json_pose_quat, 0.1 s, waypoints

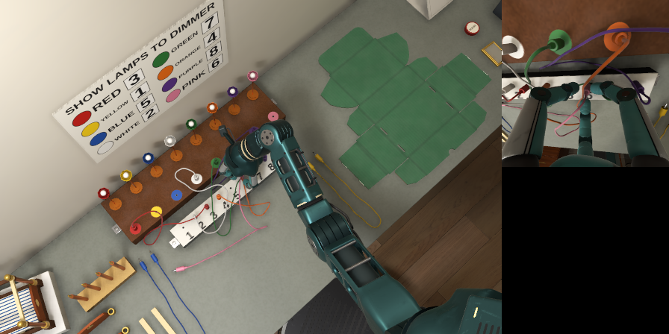R 545 -264 842, 1 13 -99, -86 -50 -7, 23, tips 0 -20 152, 16 9 153, -18 10 152. Base. Camera 352 89 2211, 13 -27 -96, -91 -41 0
{"arm": {"position": [0.545, -0.264, 0.842], "rotation": [0.057, -0.865, 0.498, 0.027], "gripper": 0.023, "thumb": [0.000, -0.020, 0.152], "index": [0.016, 0.009, 0.153], "middle": [-0.018, 0.010, 0.152]}, "base": [0.000, 0.000, 0.000]}

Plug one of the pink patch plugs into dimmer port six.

{"arm": {"position": [0.544, -0.265, 0.846], "rotation": [0.041, -0.866, 0.498, 0.022], "gripper": 0.021, "thumb": [0.000, -0.018, 0.152], "index": [0.015, 0.009, 0.152], "middle": [-0.017, 0.009, 0.153]}}
